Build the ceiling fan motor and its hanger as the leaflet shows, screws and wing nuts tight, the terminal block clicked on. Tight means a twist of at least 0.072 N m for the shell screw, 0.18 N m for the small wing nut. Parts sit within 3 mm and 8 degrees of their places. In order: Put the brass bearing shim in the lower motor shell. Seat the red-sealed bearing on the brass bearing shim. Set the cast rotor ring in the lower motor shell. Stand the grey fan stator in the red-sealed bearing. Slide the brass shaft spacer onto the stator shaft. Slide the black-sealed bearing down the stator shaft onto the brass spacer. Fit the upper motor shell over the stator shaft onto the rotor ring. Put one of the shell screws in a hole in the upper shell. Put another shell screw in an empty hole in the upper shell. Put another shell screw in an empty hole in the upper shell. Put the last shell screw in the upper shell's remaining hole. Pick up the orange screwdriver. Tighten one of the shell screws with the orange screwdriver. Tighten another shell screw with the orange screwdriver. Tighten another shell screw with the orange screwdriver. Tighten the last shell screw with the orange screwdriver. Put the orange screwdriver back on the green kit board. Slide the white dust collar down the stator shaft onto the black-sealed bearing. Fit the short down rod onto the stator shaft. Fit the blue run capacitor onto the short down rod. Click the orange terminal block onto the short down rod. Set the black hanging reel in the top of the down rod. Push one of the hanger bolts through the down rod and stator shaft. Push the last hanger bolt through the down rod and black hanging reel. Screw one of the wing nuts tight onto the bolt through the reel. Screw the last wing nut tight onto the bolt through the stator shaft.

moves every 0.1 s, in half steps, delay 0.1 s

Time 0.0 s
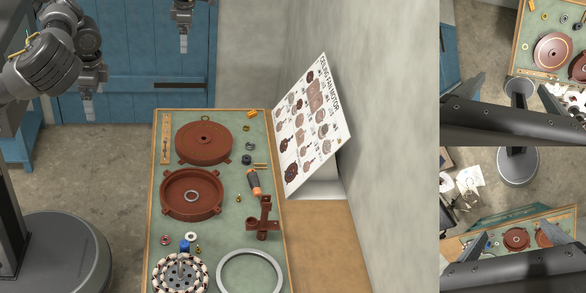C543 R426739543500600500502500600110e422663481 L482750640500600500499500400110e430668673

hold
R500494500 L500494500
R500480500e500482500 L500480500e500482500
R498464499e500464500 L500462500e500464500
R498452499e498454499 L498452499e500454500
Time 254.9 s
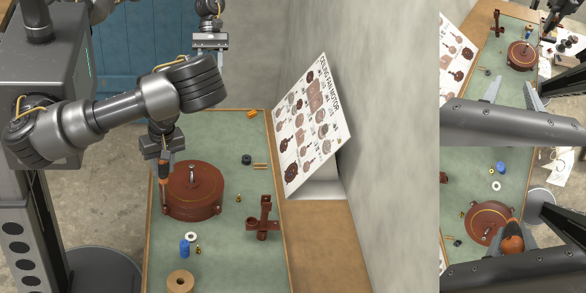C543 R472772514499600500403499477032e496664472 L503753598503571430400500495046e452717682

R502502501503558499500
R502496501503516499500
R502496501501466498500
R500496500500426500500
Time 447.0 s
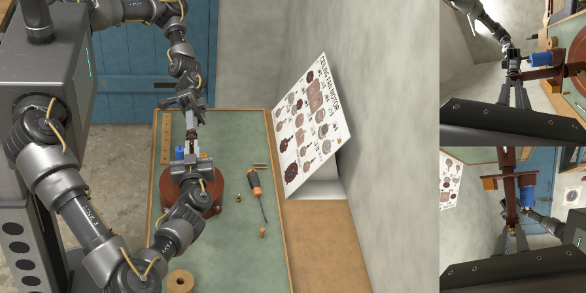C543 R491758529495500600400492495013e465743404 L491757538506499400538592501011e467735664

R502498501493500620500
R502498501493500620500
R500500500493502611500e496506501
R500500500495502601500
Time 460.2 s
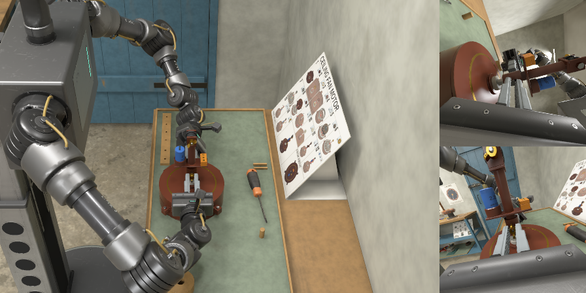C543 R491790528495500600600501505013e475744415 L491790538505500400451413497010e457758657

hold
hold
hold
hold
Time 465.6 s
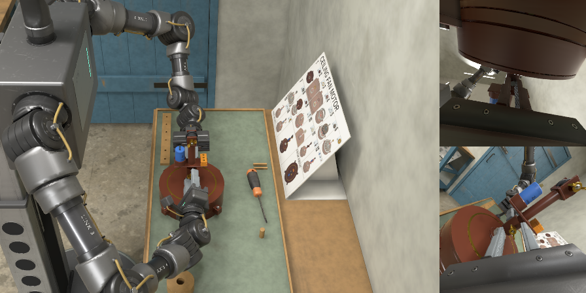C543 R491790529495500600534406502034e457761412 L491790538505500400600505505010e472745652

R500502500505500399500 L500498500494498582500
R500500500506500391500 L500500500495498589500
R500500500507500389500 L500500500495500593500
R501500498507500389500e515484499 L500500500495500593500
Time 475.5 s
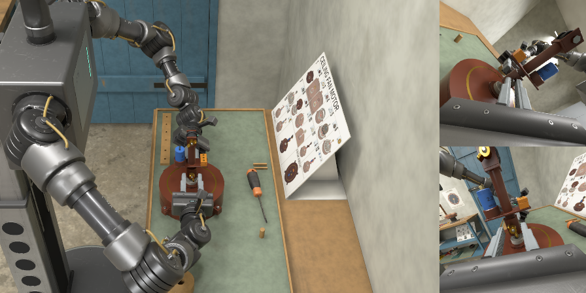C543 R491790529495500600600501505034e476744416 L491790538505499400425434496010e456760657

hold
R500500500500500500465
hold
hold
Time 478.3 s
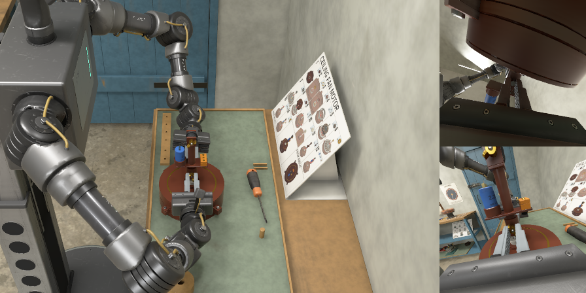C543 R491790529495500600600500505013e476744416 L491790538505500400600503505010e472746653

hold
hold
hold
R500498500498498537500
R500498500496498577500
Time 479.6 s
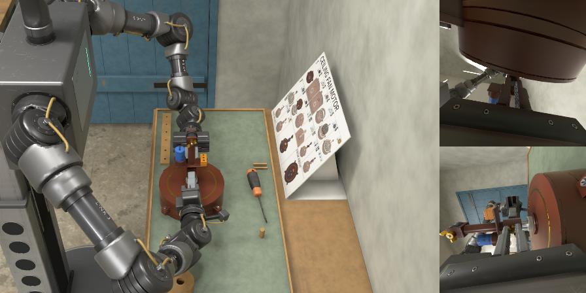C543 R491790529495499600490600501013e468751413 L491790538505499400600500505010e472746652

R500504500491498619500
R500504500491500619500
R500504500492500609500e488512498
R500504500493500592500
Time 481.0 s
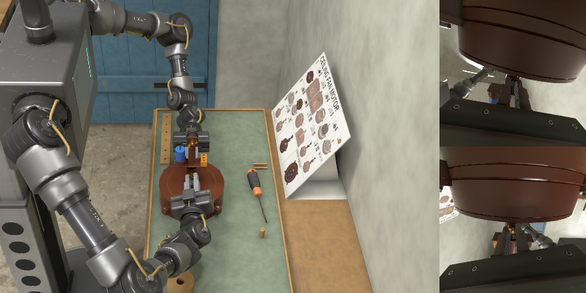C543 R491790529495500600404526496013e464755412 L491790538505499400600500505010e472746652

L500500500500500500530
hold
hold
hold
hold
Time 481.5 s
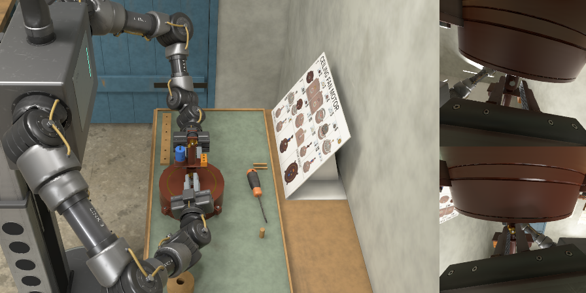C543 R491790529495500600404526495013e464755412 L491790538505499400600500505040e472746652

hold
L500502500
L500504500502500501500
L499506497
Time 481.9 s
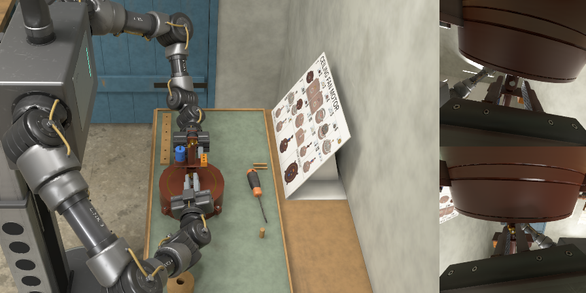C543 R491790529495500600404526495013e464755412 L491790538505499400600500505040e472746652

L499502496502502501500
L498498493
L499496489500502500500
L500496485
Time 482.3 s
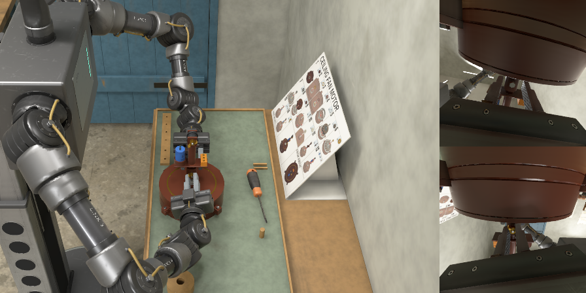C543 R491790529495499600404526495013e464755412 L491791537504500400600500504040e473746651

L501498484
L501498484
L500500487
L500500494
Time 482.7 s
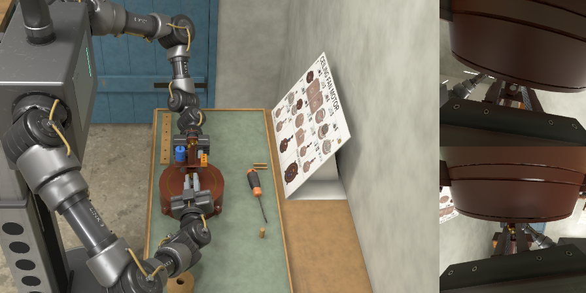C543 R491790529495499600404526495013e464755412 L491790534504500400600500504040e474747649

L501500498
hold
hold
L500500500500500500460
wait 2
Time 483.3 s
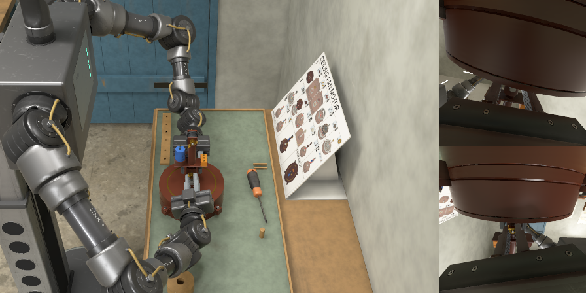C543 R491790529495499600404526495013e464755412 L491790533504500400600500504040e474747649

hold
hold
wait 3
R500504500499500504500
R500504500498500514500
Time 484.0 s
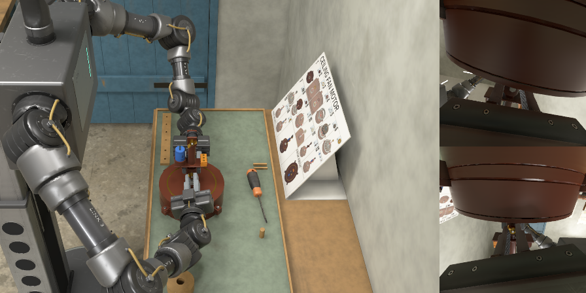C543 R491790529495499600404526495013e464755412 L491790533504500400600500504031e474747649

R500504500496500524500
R500502500496500530500
R500502500497500535500
R500500500497500537500
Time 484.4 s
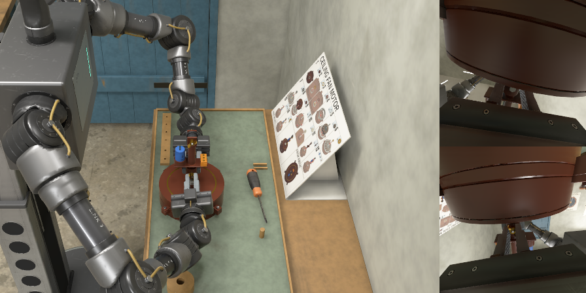C543 R491790529495500600400507495013e463756412 L491790533504500400600500504031e474747649

R500500500497500537500
R500500500496500532500
R500500500498500525500
hold
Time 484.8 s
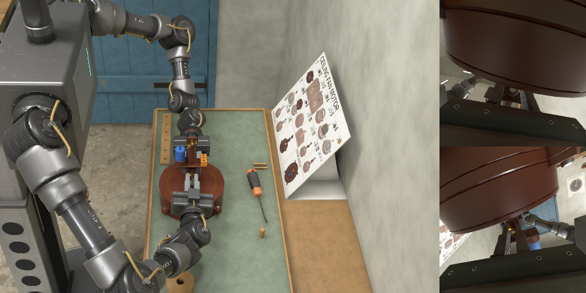C543 R491790529495500600402482495013e462756412 L491790533504500400600500504031e474747649

hold
hold
L500500500500500500510
hold
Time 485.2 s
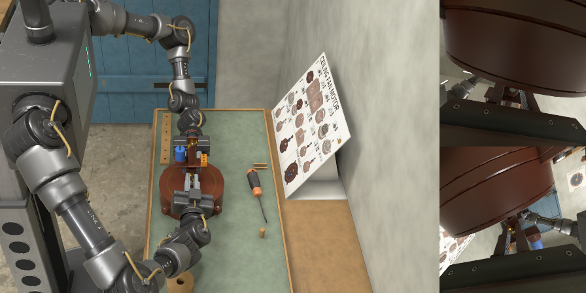C543 R491790529495500600402479495013e462757412 L491790533504500400600500504031e474747649

hold
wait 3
R500500500499500504500
R500500500498500512500
R500500500498500518500
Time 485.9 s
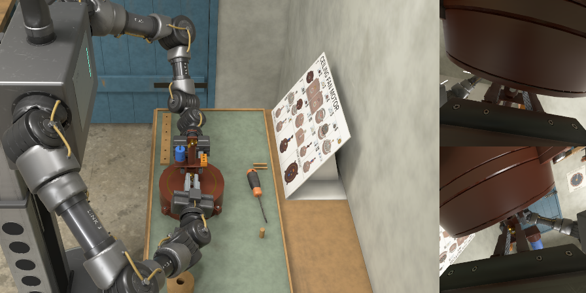C543 R491790529495500600403477495013e462757412 L491790533504500400600500504041e474747649

R498500499498500525500
R497500501499498529500
R497500501500498527500
R498500499500500521500
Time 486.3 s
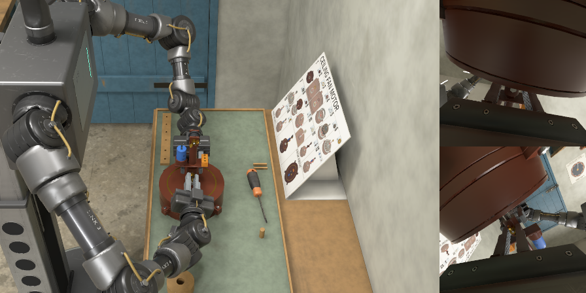C543 R491790529495500600408461495013e462757412 L491790533504500400600500504041e474747649

R498500499498500512500
hold
hold
hold
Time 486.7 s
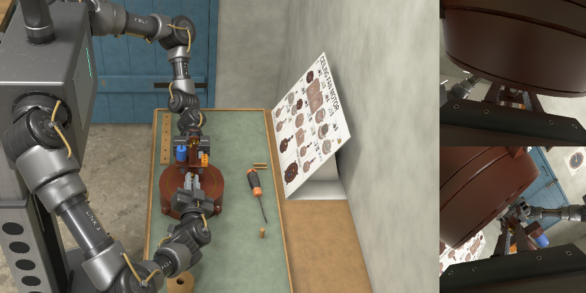C543 R491790529495500600411455496013e461758412 L491790533504500400600500504041e474747649

hold
hold
hold
R500500500499500496500
R500500500501500490500e508494501
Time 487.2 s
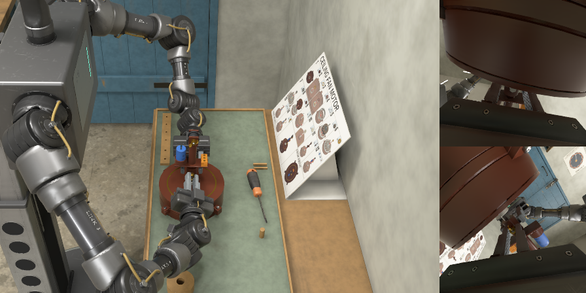C543 R491790529495500600410456496013e461758412 L491790533504500400600500504041e474747649

R500500500500500487500
R500500500500500487500
R500500500501500492500
hold
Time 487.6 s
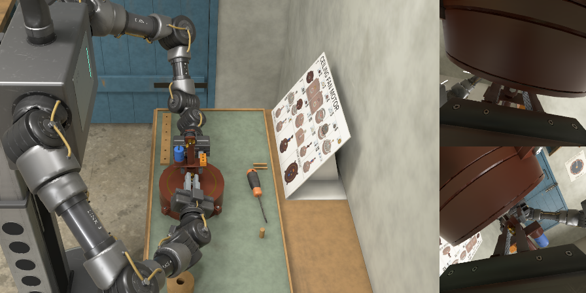C543 R491790529495500600407463495013e462757412 L491790533504500400600500504041e474747649

hold
hold
hold
hold
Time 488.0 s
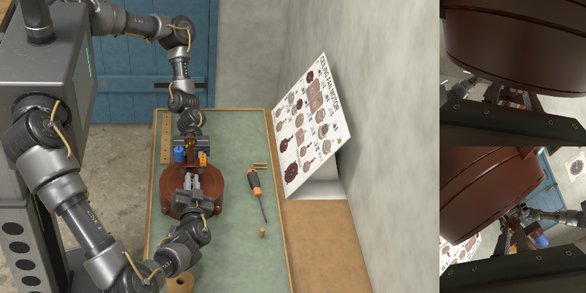C543 R491790529495500600407463495013e462757412 L491790533504500400600500504041e474747649

R500500500500500500522
hold
hold
hold
hold
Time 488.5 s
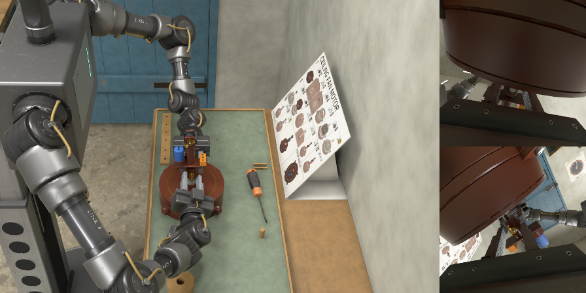C543 R491790529495500600407463495035e462757412 L491790533504500400600500504041e474747649

hold
R501500498
R501498492
R501498477
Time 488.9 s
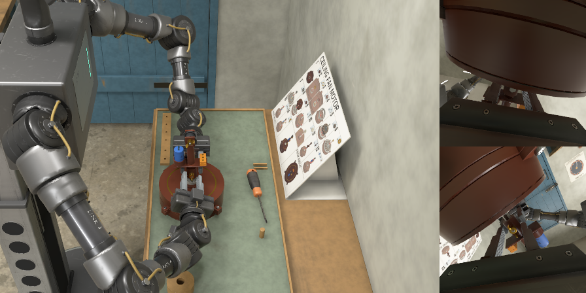C543 R491790529495500600407463495035e462756411 L491790533504500400600500504041e474747649

R502496463
R501490450
R501480437
R504470430
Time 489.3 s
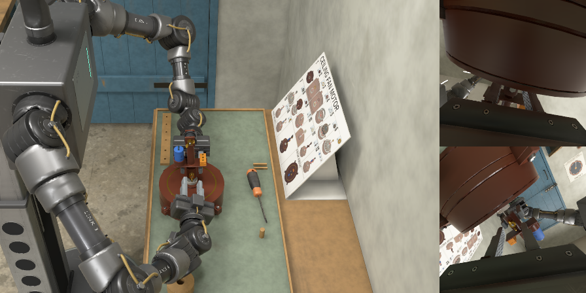C543 R492789520495500600407463495035e458752404 L491790533504500400600500504041e474747649

R504466428
R503470438
R501478458
R501486477
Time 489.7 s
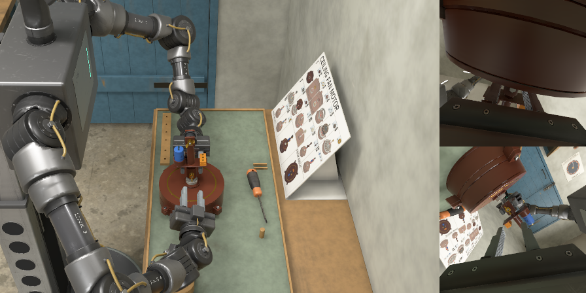C543 R492782506495500600407463496035e453744396 L491790533504500400600500504041e474747649

hold
hold
hold
L500500500500500500460
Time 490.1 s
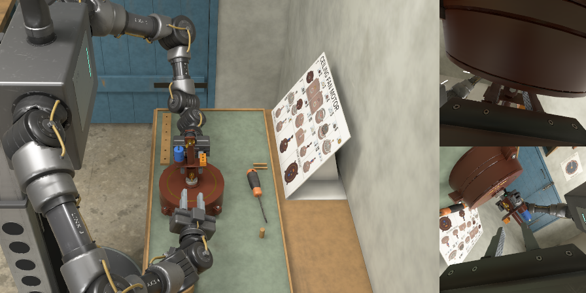C543 R492781504495500600407463495035e453744396 L491790533504500400600500504041e474747649

hold
hold
hold
hold
hold
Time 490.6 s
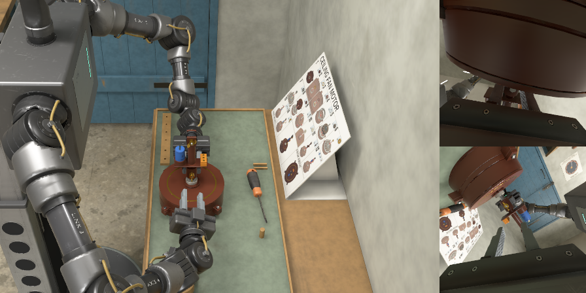C543 R492781504495500600407463495035e453744396 L491790533504500400600500504031e474747649

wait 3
L500500500500502500500
hold
L500500500499504502500
hold
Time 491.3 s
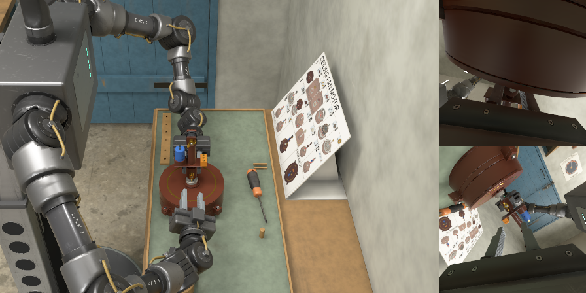C543 R492781504495500600407463495035e453744396 L491790533503500400600500503031e474747648

L502500501
hold
hold
hold
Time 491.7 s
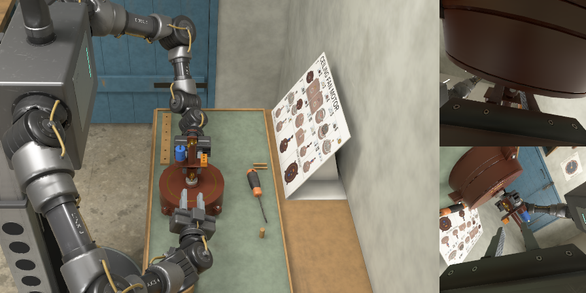C543 R492781504495500600407463495035e453744396 L491790533501500400600501501031e474747648

hold
L500500500500502500510
hold
hold
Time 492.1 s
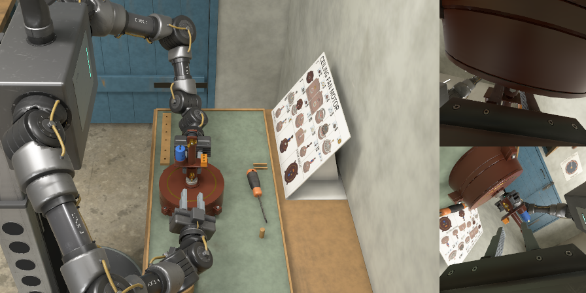C543 R492781504495500600407463495035e453744396 L491790533501500400600501501040e475747648

hold
L499500504
L499500510
L500500521
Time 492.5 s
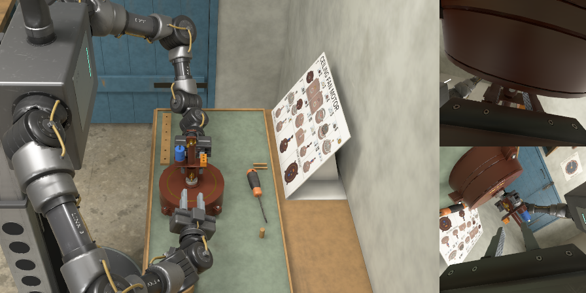C543 R492781504495500600407463495035e453744396 L491790534501500400600501501041e474746649

L500500532
L499498542
L499496550
L498488558
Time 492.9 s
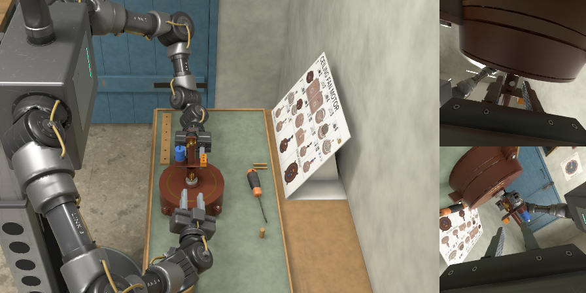C543 R492781504495500600407463495035e453744396 L491790541501500400600501501041e471744655

L497480566e479464546
L497472568e471464552
L496468570e458468558
L496472559
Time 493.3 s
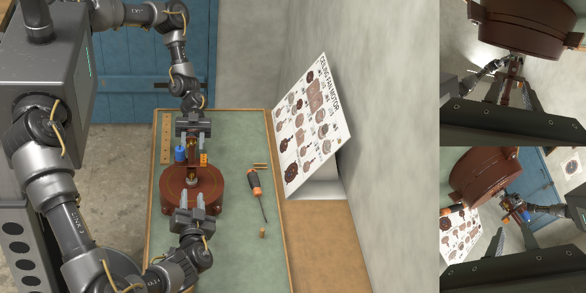C543 R492781504495500600407463495035e453744396 L491786555501500400600501501041e465737666

L497478541500500500500
L498488520
L500494506
hold
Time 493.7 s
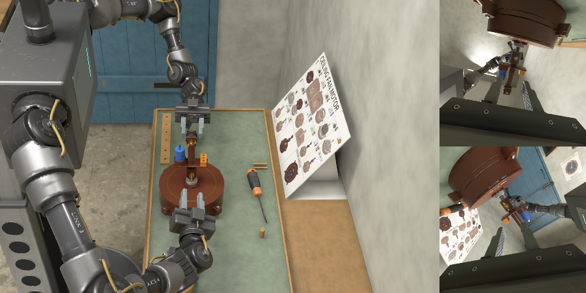C543 R492781504495500600407463495035e453744396 L490781562501500400600501501041e461734670

hold
hold
hold
hold
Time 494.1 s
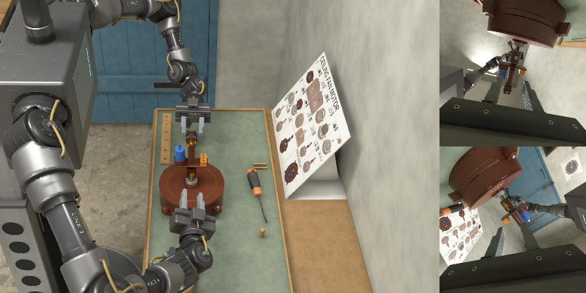C543 R492781504495500600407463495035e453744396 L490781562501500400600501501041e461734670

hold
hold
hold
hold
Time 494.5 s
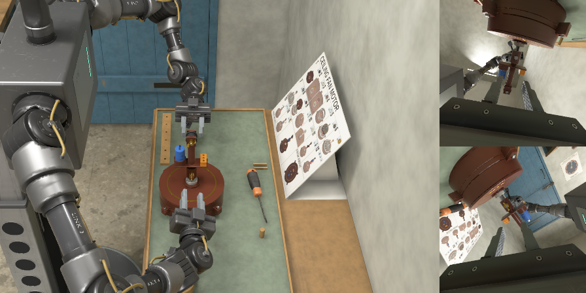C543 R492781504495500600407463495035e453744396 L490781562501500400600501501041e461734670

hold
hold
hold
hold
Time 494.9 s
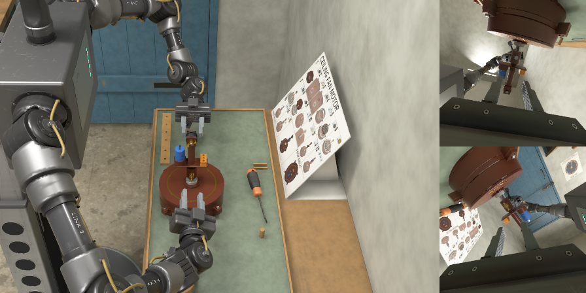C543 R492781504495500600407463495035e453744396 L490781562501500400600501501041e461734670

done
